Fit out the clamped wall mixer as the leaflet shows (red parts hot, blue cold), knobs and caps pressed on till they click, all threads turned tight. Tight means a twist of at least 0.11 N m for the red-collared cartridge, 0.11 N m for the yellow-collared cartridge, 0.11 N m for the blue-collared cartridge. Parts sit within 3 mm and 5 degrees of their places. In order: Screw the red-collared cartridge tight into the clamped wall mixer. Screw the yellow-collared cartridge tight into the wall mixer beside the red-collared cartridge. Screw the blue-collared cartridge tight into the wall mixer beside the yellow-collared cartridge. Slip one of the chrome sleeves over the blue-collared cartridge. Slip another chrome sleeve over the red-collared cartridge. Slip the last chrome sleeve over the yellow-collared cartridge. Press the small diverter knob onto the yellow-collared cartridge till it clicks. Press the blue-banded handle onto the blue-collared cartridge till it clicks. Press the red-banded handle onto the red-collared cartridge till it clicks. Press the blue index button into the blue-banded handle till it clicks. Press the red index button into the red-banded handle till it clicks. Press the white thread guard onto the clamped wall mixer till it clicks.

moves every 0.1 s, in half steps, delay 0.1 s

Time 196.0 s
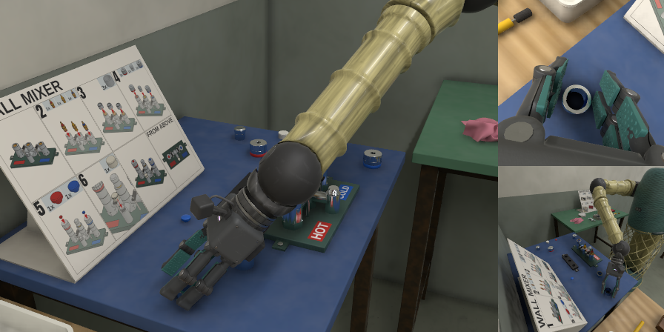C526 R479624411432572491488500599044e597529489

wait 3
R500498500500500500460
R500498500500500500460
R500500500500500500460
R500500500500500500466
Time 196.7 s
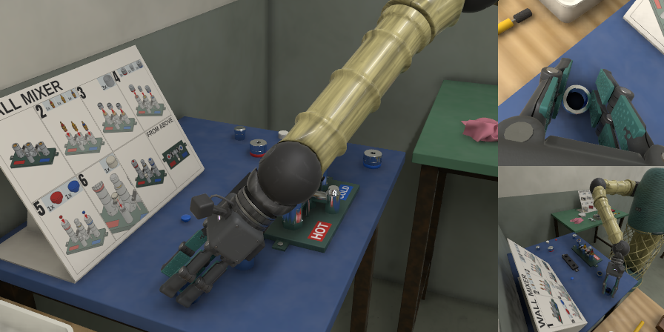C526 R479624411432572491488500599033e597528489

hold
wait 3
R505464503502504500500
R512426513502508500500
R527408528500512500500
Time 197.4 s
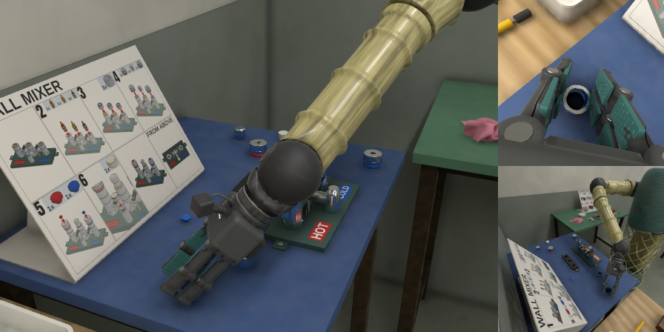C526 R479619412431572493490500600033e599523491

R540412543498512500500
R549424559500512498500
R556434568500512498500
R563444572500512500500
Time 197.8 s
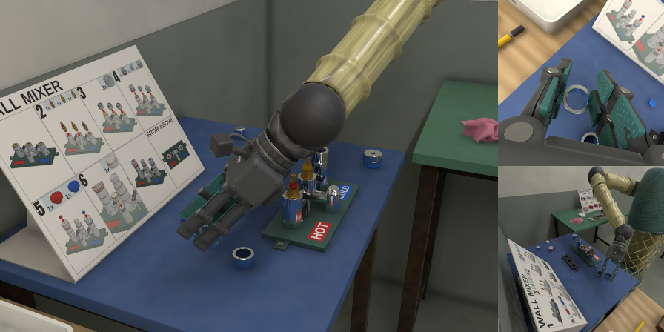C526 R489601422431572499499500600033e608508503

R567452574500514500500
R568462577500514498500
R570468579500512498500
R571478582500512498500
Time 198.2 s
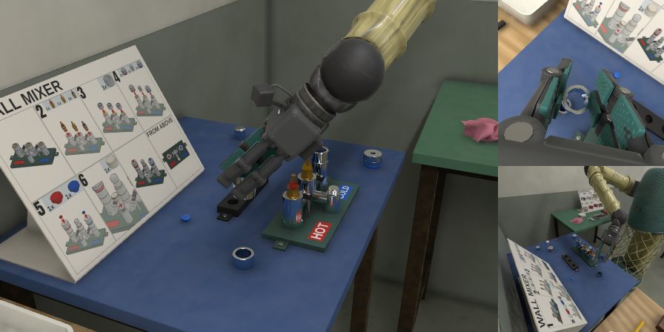C526 R503591438431572506509500600033e621499517

R571490582500512498500
R562516569500512498500
R545538552500512500500
R523552529
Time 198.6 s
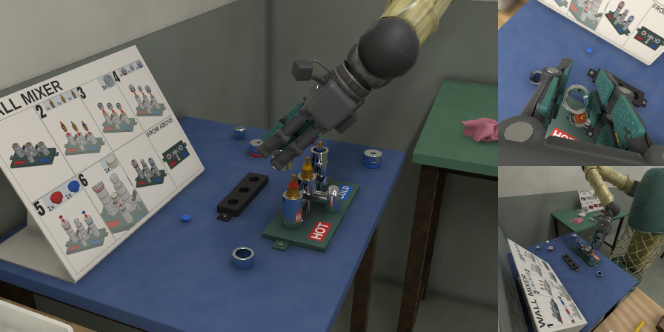C526 R518591454432572512517500598033e631499529

R508554510
R502534500
hold
hold
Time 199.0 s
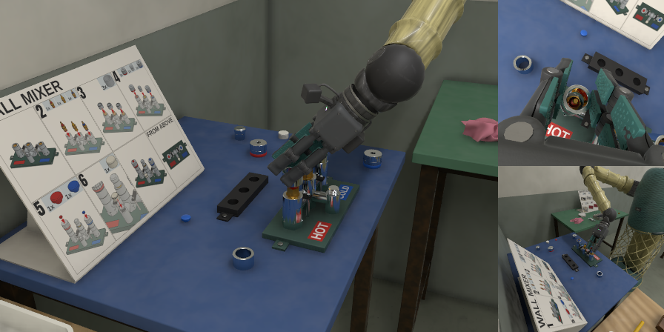C526 R520600457432572513519500598033e630503530

hold
hold
R500502498
R503504496
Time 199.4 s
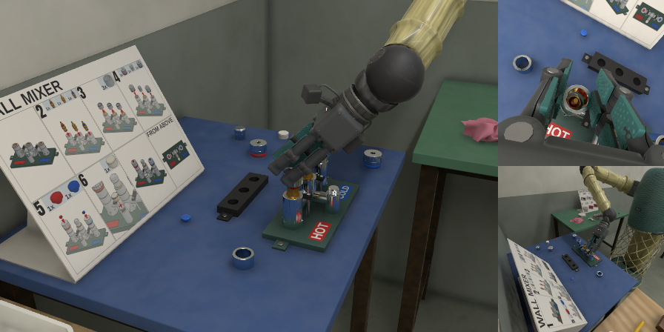C526 R520600457432572513519500598033e630503530

R502506498
R500510500
R500512500
R500510500
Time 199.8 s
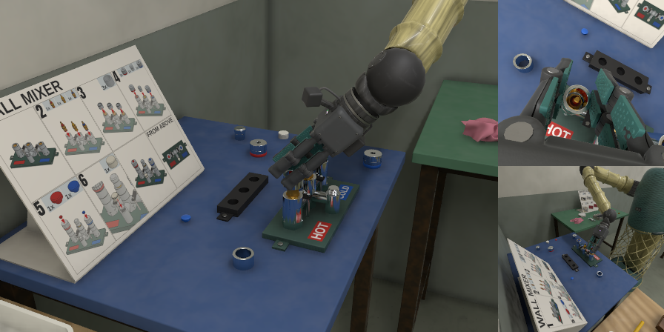C526 R520602457432572513519500598033e630505530

R500510500
R500510498
R500510500
R500510500
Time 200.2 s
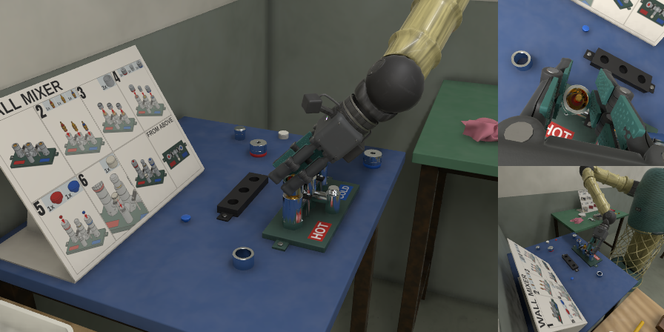C526 R520604456432572513519500598033e629507530

hold
hold
R500500500500500498511
hold
